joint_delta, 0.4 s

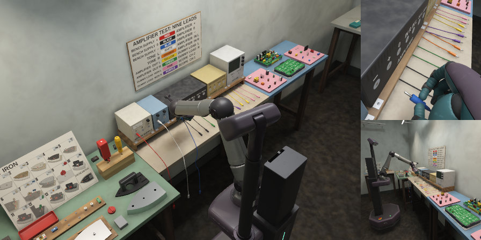R joints 6 30 5 88 -48 51 124, 636 -122 905, 37 6 -93, 0 -100 -7, 0, tips 18 35 107, 19 55 108, 7 45 66, -10 42 59, -21 41 53. Torso joints 546. Base. Camera -466 764 2113, 59 -47 -65, -66 -75 -6

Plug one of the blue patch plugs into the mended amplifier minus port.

R509606528305565672336499t501504498i501496497m500500500r500500500l500500499 B500500500
